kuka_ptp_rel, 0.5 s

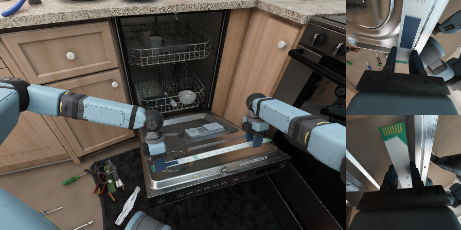R joints 74 -9 -105 27 92 -94 82, 706 -34 521, -29 -26 -92, -64 -66 39, 31. L joints 60 57 -90 115 88 -69 10, 413 253 534, -28 -27 -92, -64 -66 39, 31. Torso joints 15. Camera 140 41 1092, 64 36 -67, 49 -87 0

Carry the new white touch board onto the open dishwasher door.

R: PTP_REL {A1 -3.69, A2 -3.71, A3 -0.10, A4 -8.69, A5 -1.75, A6 1.57, A7 -3.93}
R: GRIP(21.3)
L: PTP_REL {A1 -2.88, A2 -1.69, A3 -0.91, A4 -2.93, A5 -2.03, A6 2.55, A7 -1.26}
L: GRIP(0.3)
